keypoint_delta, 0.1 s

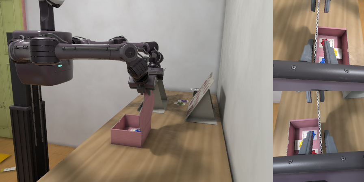R 47 249 1045, 20 64 74, 97 -1 -25, 24. L 73 248 1151, -19 64 -74, -97 1 26, 22. Base. Camera 503, 0 23 97, 100 -2 0

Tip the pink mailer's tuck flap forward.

R469506507554501487508493499 L470506508552500487509492498 B500500500
